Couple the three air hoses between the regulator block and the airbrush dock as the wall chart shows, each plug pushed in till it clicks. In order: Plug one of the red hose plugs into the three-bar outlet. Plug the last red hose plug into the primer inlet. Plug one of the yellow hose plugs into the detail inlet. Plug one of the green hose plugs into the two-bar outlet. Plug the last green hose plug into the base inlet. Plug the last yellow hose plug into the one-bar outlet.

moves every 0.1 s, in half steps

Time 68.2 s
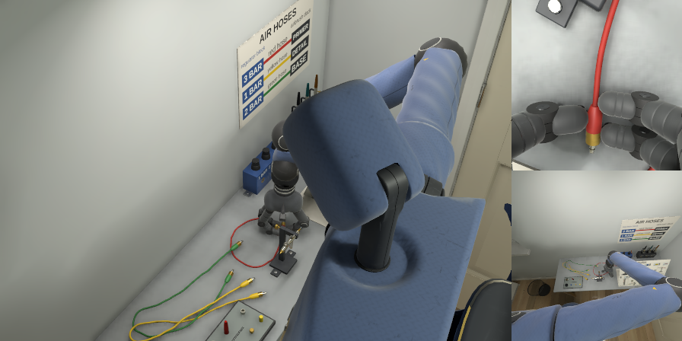C542 R518842559499600501401499512009t500481658i515510660m485515660e605690554

Rt500505498i500497498m500496498
Rt500512494i500492495m500490495
Rt500519489i500487491m500485491
Rt500519488i500485490m500484491
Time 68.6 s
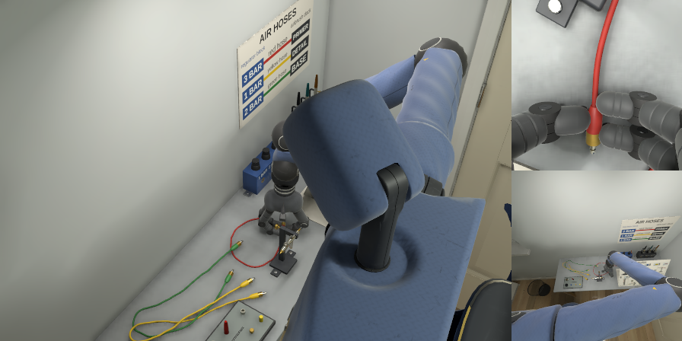C542 R518842559499600501401499512004t500484657i515509660m485513660e605690554

Rt500518489
Rt500516491i500486492m500486493
Rt500513493i500488493m500488494
Rt500512494i500489494m500489495
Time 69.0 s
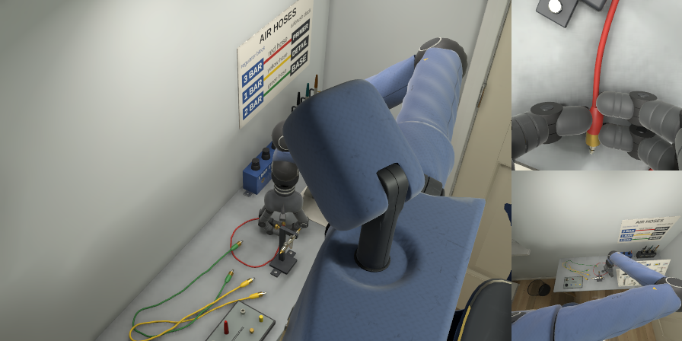C542 R518842559499600501401499512004t500484657i515509660m485513660e605690554

Rt500513493
hold
hold
R501476502502498499500
R500452511506496500500
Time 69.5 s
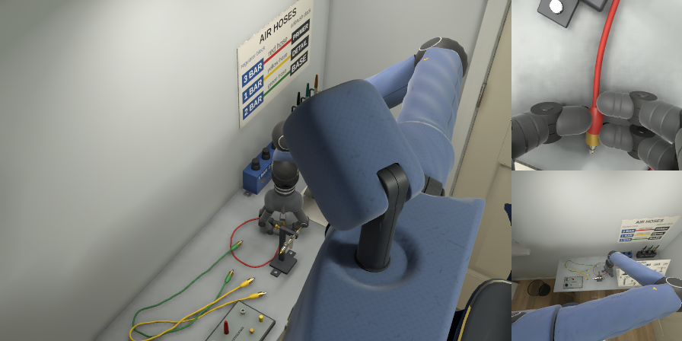C542 R518841559500600502401499511004t500485657i515509660m485513660e605689554

R495434534516490498500
R491430557525482497500
R489436581530476493500t500514492i500487492m500487493
R489448593531470491500t500513493i500488493m500488493
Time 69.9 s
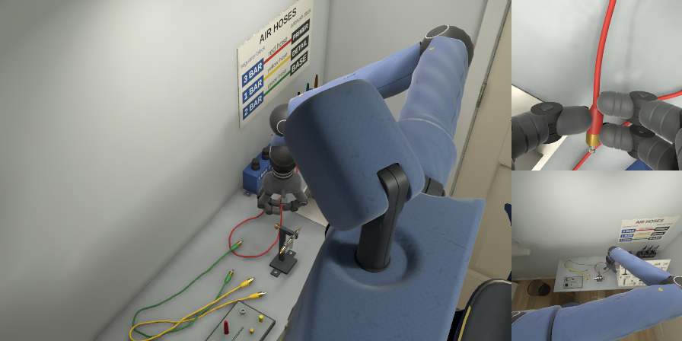C542 R516828572501598517400501499004t500485657i515509660m485513660e606682554

R495468602527468486500t500515492i500486492m500487493
R499480609522468485500t500517491i500485491m500485492
R514490608516466486500t500518489i500483490m500484491
R529492609511464490500t500518489
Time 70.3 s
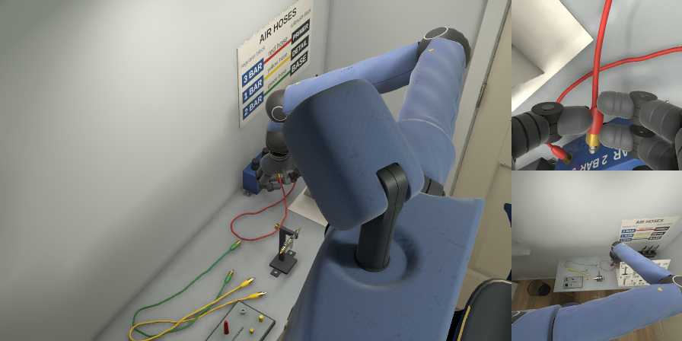C542 R517823595504595532404512476003t500485658i515509661m485513660e606684555

R541492606507464491500
R550494601506464493500
R556494601505464492500
R560496599503464490500
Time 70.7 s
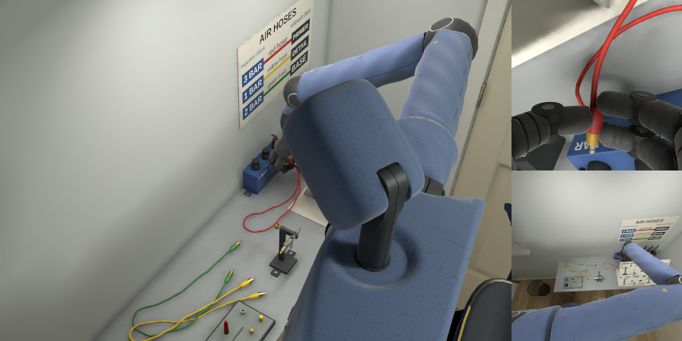C542 R526823617501593536414519453003t500485658i515509661m485513660e608677554

R565498596497464491500
R572500593490464491500
R576506585478464491500
R577514576469466492500
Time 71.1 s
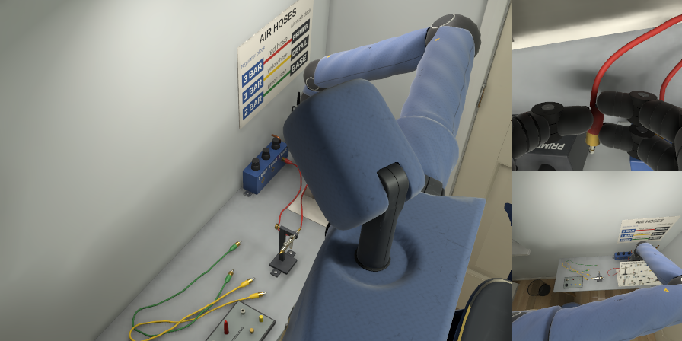C542 R541824636500596527431519430003t500485658i515509661m485512660e608676554

R562520558470474494500
R540522541475482496500
R530526529478486497500
R518524525482488498500
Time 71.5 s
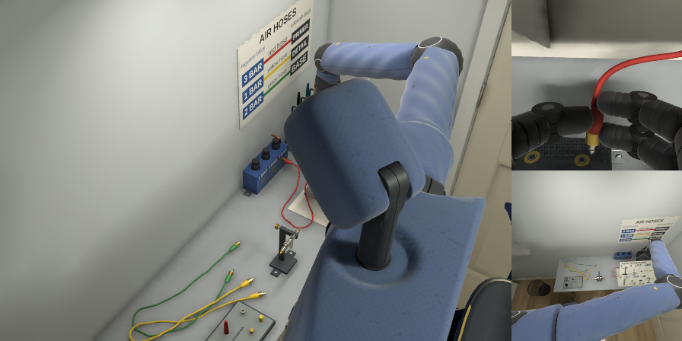C542 R551829647499600507443505418003t500485658i515509661m485512660e601693555

R499522520489492498500
R483516513
R487506505
R497498499
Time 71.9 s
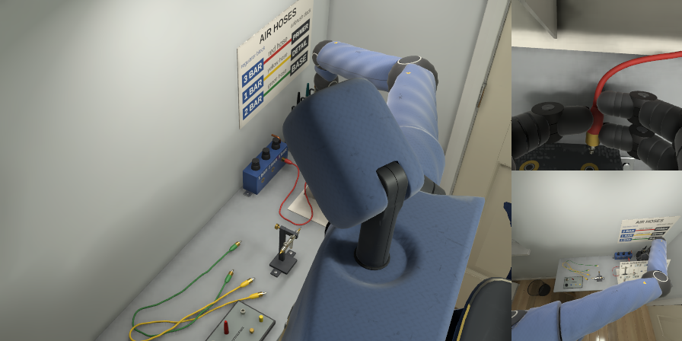C542 R550834650499600501446500416003t500485658i515509661m485512660e591704556

hold
hold
R501496497
R496496499501498502500
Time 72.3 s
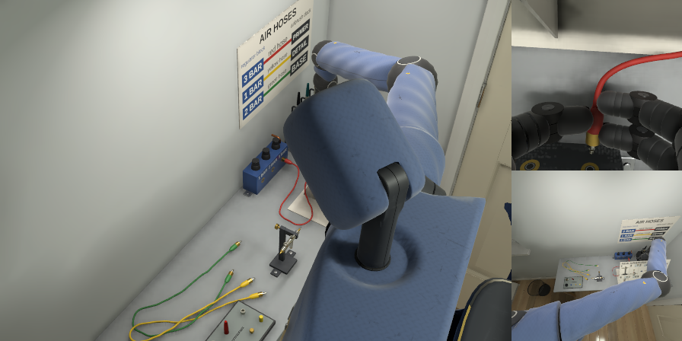C542 R550834650499600501446501416003t500485658i515509661m485512660e591704556

R494496502501496502500
R492494503501496502500
R492494503501496502500
R494494502501496502500
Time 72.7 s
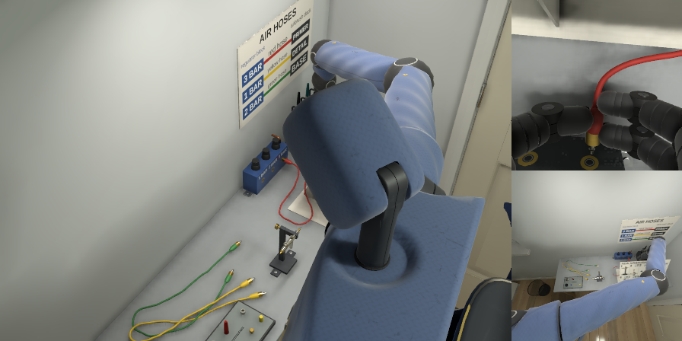C542 R548834652498600501448500414003t500485658i515509661m485512660e589706556

R494494502501496502500
R492494501
R492494501
R492496501
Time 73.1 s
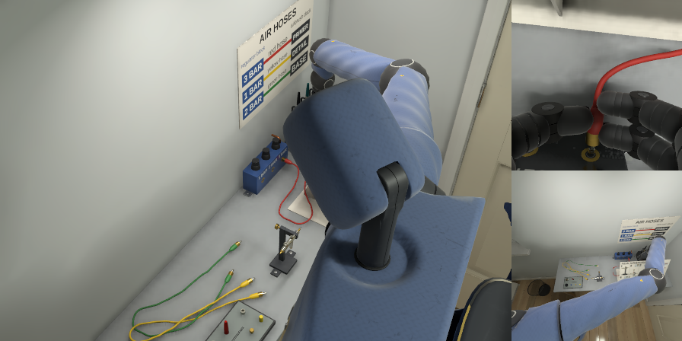C542 R546834653497600501450500413003t500485658i515509661m485512660e586707557

R492496501
R492496501
R492494503
R491494503
